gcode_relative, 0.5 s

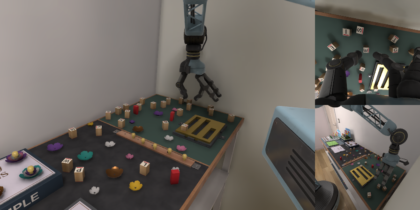R 848 282 78, 2 -7 -100, -38 -92 6, 31, tips 0 -28 176, 30 124 157, 0 26 178, -30 124 157. Base. Camera -102 374 394, 93 6 -37, 9 -99 6

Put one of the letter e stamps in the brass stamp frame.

G91 G1 X0.8 Y0.2 Z-10.4 A0.0 B0.3 C-0.3 S30.4
